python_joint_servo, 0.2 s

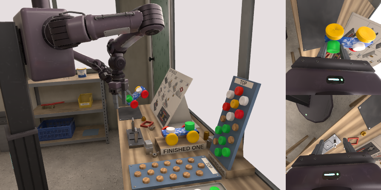R joints 98 33 -114 127 -71 -6 63, 330 -106 152, 0 0 -100, 88 47 0, 64. L joints 65 57 -98 111 -22 -20 15, 501 102 104, 47 -47 -75, 80 -15 58, 41. Torso joints 803. Base. Camera -162 -1026 474, 55 80 -26, 82 -58 -5
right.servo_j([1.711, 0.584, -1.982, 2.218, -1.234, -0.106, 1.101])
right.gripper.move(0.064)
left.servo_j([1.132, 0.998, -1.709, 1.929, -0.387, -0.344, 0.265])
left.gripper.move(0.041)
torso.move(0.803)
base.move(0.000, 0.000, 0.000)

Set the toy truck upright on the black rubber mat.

left.servo_j([1.108, 0.973, -1.671, 1.953, -0.439, -0.442, 0.657])
left.gripper.move(0.031)
